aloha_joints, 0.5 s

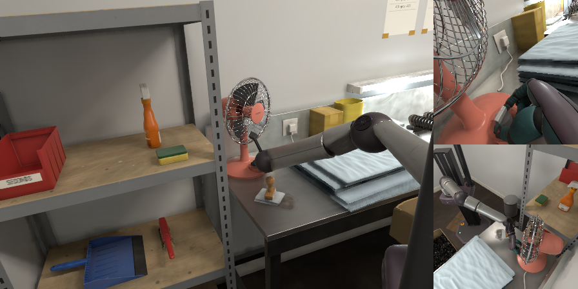R joints -38 82 42 49 54 -49 -11, 612 613 852, 41 70 -59, 88 -48 3, 14, tips 16 26 125, 15 66 125, 7 45 62, -10 43 56, -22 42 50. Torso joints 654. Camera -401 252 1382, 82 44 -38, 44 -89 -8
[-0.668, 1.429, 0.740, 0.851, 0.942, -0.855, -0.189, 0.15, 0.016, 0.026, 0.125, 0.015, 0.066, 0.125, 0.007, 0.045, 0.062, -0.010, 0.043, 0.056, -0.022, 0.042, 0.050, 0.654]

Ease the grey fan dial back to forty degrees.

[-0.497, 1.395, 0.741, 0.952, 0.700, -0.412, -0.213, 0.00, 0.017, 0.038, 0.122, 0.017, 0.054, 0.122, 0.007, 0.045, 0.062, -0.011, 0.043, 0.056, -0.022, 0.042, 0.050, 0.654]
